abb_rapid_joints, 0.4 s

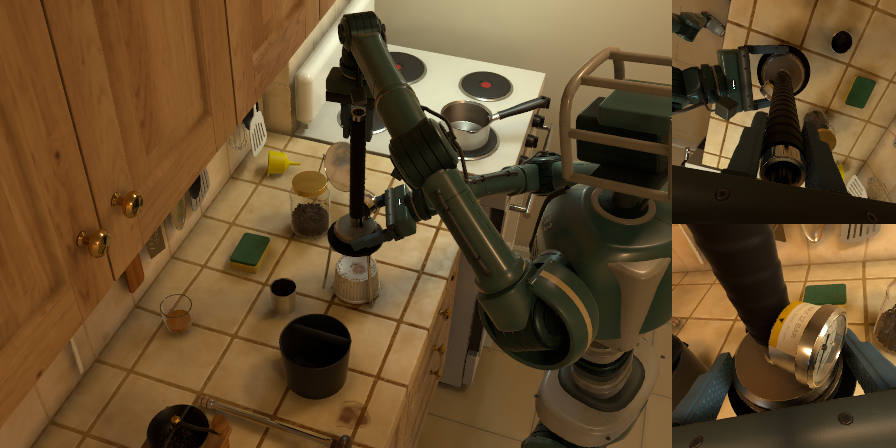R joints 52 20 -66 111 18 -60 -136, 510 72 183, 69 55 -46, 62 -78 0, 92. L joints 139 5 -132 57 -32 95 150, 511 78 426, -1 1 -100, 91 42 0, 30. Torso joints 502. Base. Camera -252 1067 1329, 47 -57 -67, -77 -64 0
T_ROB_R: MoveAbsJ [52.1,20.3,-66.1,111.3,18.1,-60.2,-136.1], vmax, fine, tool0;
T_ROB_R: g_MoveTo 92.0;
T_ROB_L: MoveAbsJ [139.0,4.7,-131.8,56.9,-32.4,95.4,149.9], vmax, fine, tool0;
T_ROB_L: g_MoveTo 30.5;
Set_torso [501.8];
Set_base [0.0,0.0,0.0];

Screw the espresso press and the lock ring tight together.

T_ROB_R: MoveAbsJ [52.1,20.3,-66.2,111.6,17.6,-60.5,-136.2], vmax, fine, tool0;
T_ROB_R: g_MoveTo 79.4;
T_ROB_L: MoveAbsJ [135.3,7.9,-122.3,57.4,-41.1,97.9,108.1], vmax, fine, tool0;
T_ROB_L: g_MoveTo 10.8;
